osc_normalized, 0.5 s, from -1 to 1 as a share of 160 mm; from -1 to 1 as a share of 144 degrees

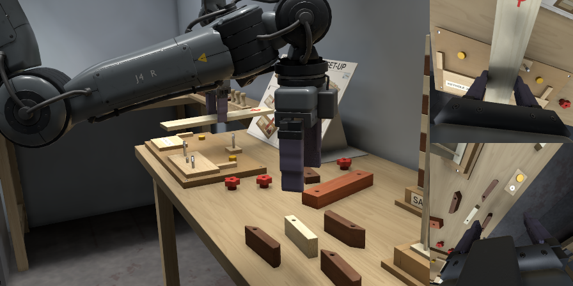R 451 -49 999, 0 0 -100, 0 -100 0, 94. L 30 593 920, -4 2 -100, 79 -61 -4, 56. Base. Camera 610 -675 1222, -41 87 -27, 91 41 -6

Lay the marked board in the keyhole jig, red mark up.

[0.000, 0.000, 0.000, 0.000, 0.000, 0.000, -1.00, -0.172, -0.091, 0.017, 0.007, 0.009, -0.304, 0.01, 0.000, 0.000, 0.000]
